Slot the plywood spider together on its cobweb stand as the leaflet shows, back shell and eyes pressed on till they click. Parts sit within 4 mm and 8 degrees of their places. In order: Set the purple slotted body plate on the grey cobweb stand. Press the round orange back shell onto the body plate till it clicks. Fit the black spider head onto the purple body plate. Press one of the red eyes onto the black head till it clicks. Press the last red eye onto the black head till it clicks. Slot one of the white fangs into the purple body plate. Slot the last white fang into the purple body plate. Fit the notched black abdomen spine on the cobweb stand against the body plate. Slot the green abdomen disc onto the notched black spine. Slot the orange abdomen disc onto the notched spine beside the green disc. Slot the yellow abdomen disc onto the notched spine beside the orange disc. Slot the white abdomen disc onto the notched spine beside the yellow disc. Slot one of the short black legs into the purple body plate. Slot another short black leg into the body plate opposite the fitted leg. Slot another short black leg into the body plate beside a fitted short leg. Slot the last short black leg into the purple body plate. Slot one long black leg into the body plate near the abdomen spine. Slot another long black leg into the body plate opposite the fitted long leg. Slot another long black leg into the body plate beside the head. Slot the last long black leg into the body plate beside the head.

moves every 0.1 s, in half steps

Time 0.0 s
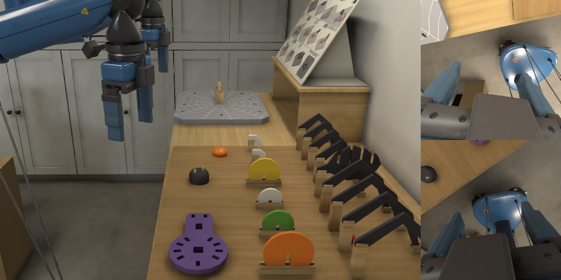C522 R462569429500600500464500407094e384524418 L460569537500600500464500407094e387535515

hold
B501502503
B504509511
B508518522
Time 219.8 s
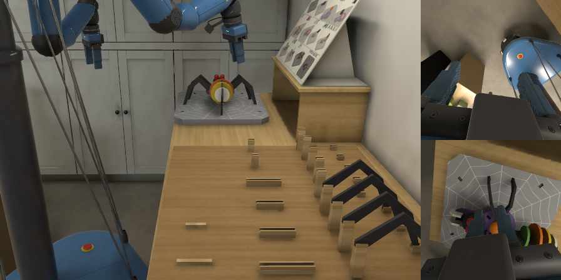C522 R526575617519598509543500410022e466529549 L383589660500600501554501416094e369553584

hold
hold
B496494500
B490484500
R499496496 B484474499
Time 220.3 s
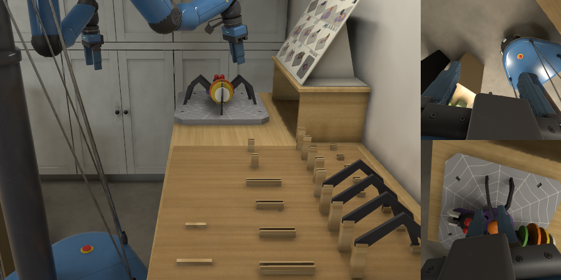C522 R526576615519598508543499410022e467529546 L383590658500600500554500416094e369553581

B480468498
B479467499
B482472499
B488482499
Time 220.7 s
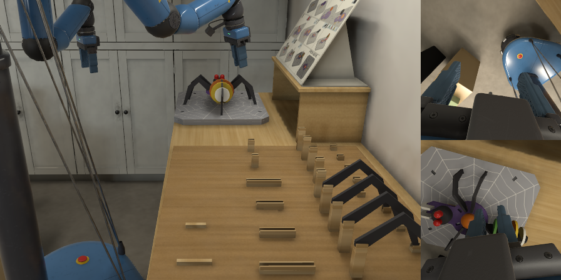C522 R527575595519598510543501410022e467529529 L384588639500600501554501416094e370553565

R500504512 B496493500
hold
hold
hold
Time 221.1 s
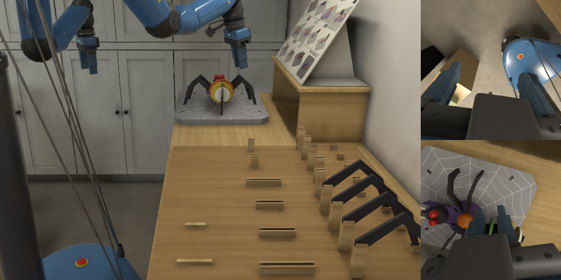C522 R527575595519598509543500410022e467529527 L384589639500600501554501416094e370553563

hold
hold
hold
hold
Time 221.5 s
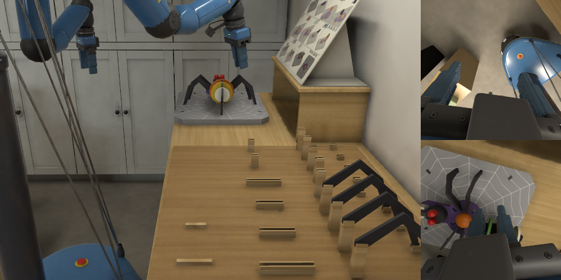C522 R527575594519598509543500409022e467529527 L384589638500600501554501416094e370553562

hold
hold
R506488479
R511476451500502500500
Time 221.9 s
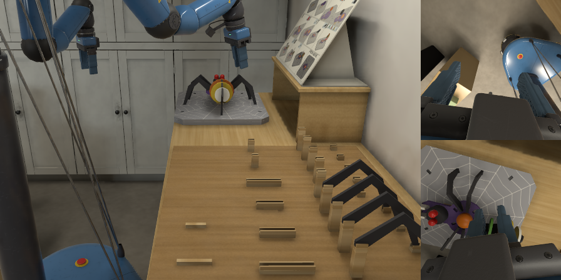C522 R527575595519598509543500410022e467530526 L384590639500600501554501416094e370553563

R518480420500504502500
R526488397499506504500
R531496386497506504500
R533502382497508504500
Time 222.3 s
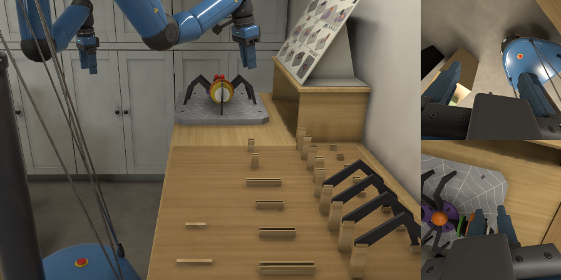C522 R533571572518598508539500408022e467536515 L384589638500600501554501416094e370553563

R532504378497510504500
R532504376497510504500
R532504376497510506500
R532506378497510506500
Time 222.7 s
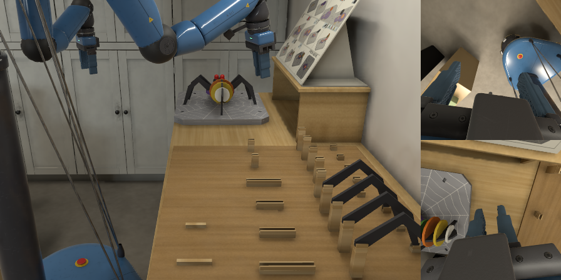C522 R540572545515599506532500405022e467541502 L384589638500600501554501416094e370553563

R532506380497512506500
R532506378497512506500
R532504378497512506500
R530504379497512506500
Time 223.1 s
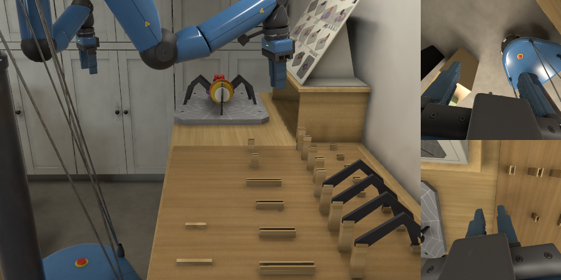C522 R547573518511599503524501403022e469543492 L384589638500600501554501416094e370553563

R530504379497512506500
R530504379497512506500
R532504378499512506500
R532504380499512506500
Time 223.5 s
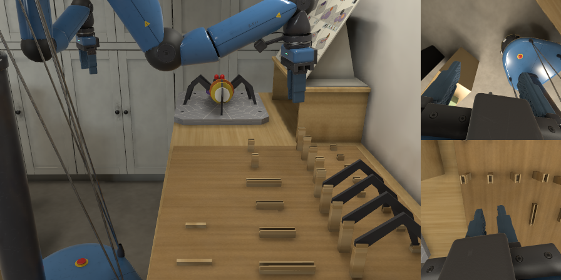C522 R554574491507600502515501401022e474541483 L384589638500600501554501416094e370553563

R532504380497512504500
R532504380497512504500
R532504380499510504500
R532504380499508504500
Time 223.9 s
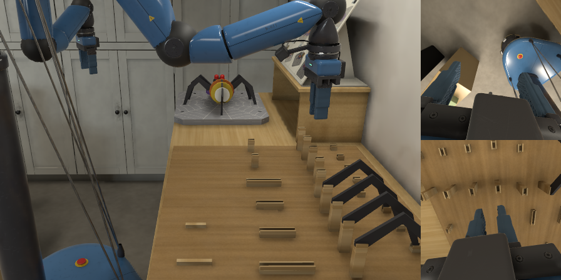C522 R560575467503600501507501400022e482536472 L384589638500600501554501416094e370553563

R531504382497508504500
R531506386497508504500
R525508403500506502500
R520510422500504500500
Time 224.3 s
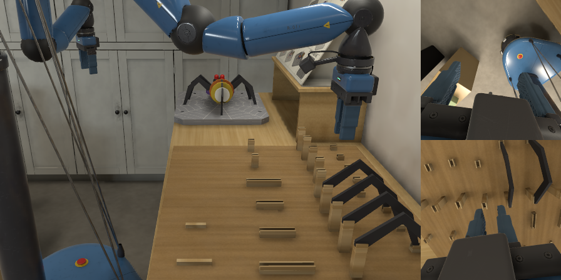C522 R567577439500600501501501400022e491526461 L384589638500600501554501416094e370553563

R513512448498502500500
R509512471
R504506489
hold
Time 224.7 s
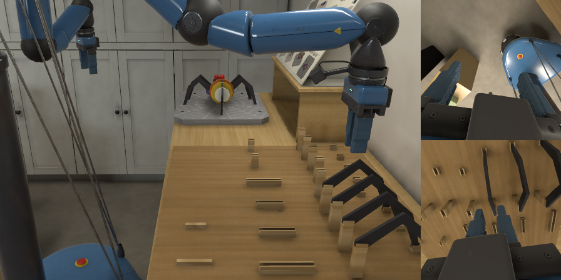C522 R569580431499600500500500400022e494522457 L384589638500600501554501416094e370553563

hold
R500500502
hold
hold
R500500498
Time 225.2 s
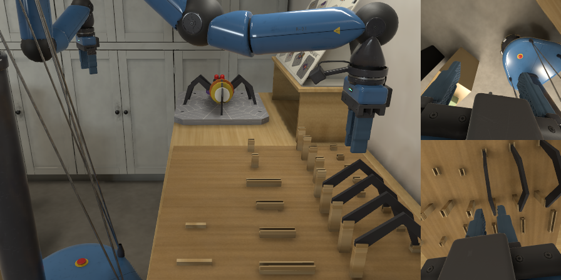C522 R569580431500600500500500400022e494522457 L384589638500600501554501416094e370553563

hold
hold
hold
R500516498
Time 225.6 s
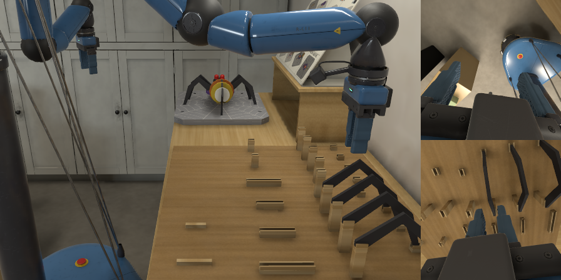C522 R569580431500600500500500400022e494522457 L384589638500600501554501416094e370553563

R500534498
R500540500
R500540500
R498532500
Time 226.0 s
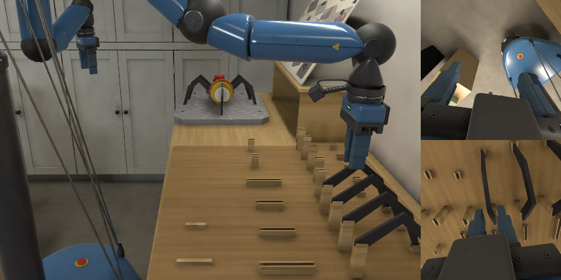C522 R569589431499600500500500400022e494521456 L384589638500600501554501416094e370553563

R498520500
R500508500
hold
hold
R500500500
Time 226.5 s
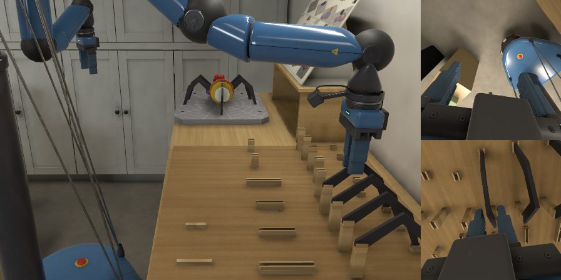C522 R569591431500600500500500400022e495521456 L384589638500600501554501416094e370553563

R500500500500500500478
hold
R500498498
hold
hold
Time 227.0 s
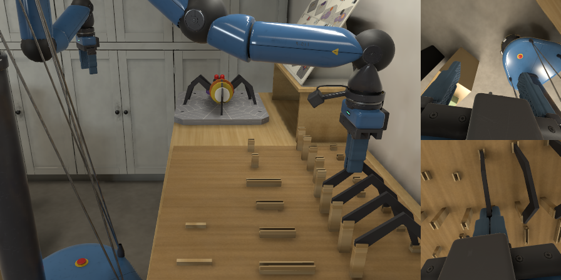C522 R569591430500600500500500400006e495521456 L384589638500600501554501416094e370553563

hold
hold
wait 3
R500494498
R500480498
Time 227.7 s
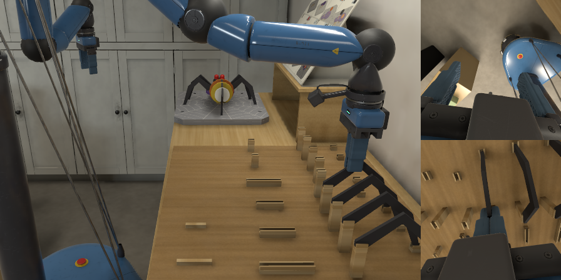C522 R570590430500600500500500400005e495521456 L384589638500600501554501416094e370553563

R498462500
R494440509
R488424524500498500500
R477428549500488500500
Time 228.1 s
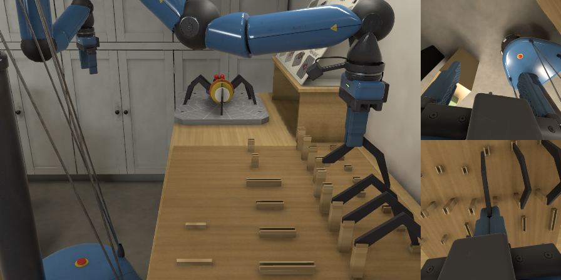C522 R568576434501600500501500400005e492524458 L384589638500600501554501416094e370553563

R467442571500474500500
R460460590497460495500
R453474605496448487500
R447486614495438483500
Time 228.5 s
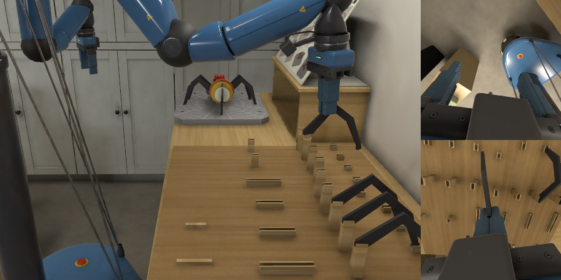C522 R558568454509600498534495406005e482535468 L384589638500600501554501416094e370553563

R445492616493432482500
R445496616493426484500
R447498616492420488500
R449498615489416492500
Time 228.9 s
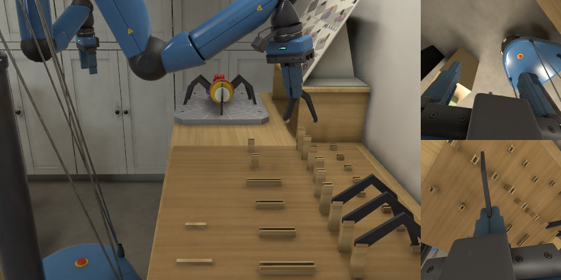C522 R546566480521598500579483440005e465545478 L384589638500600501554501416094e370553563

R449498615489412492500
R449498613489412492500
R448498611489412494500
R448498609487412494500
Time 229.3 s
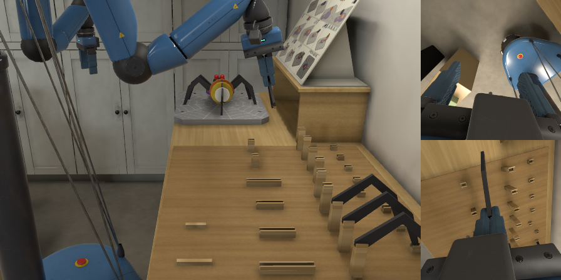C522 R535566504525597505597475504005e455549484 L384589638500600501554501416094e370553563

R450498609487412494500
R452498607489412494500
R452498607489412494500
R450498609487412494500
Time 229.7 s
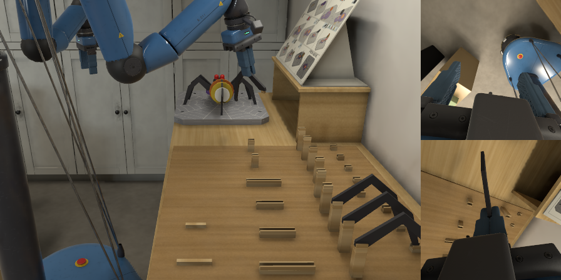C522 R525565528524596512572474565005e450550489 L384589638500600501554501416094e370553563

R448496611487412494500
R447496613489414494500
R447498614489416494500
R447498616489418494500
